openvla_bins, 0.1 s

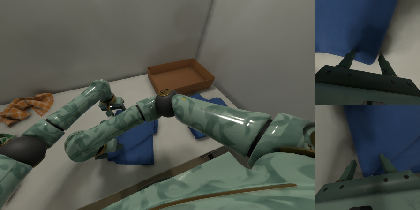R -212 203 504, 6 40 91, 99 -11 -1, 68. L -227 49 623, 9 57 82, -99 13 2, 68. Base. Head -20 52. Camera 549, 0 -62 -78

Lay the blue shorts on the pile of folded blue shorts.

128 128 129 128 128 128 158 128 129 129 128 128 128 158 128 128 128 128 128
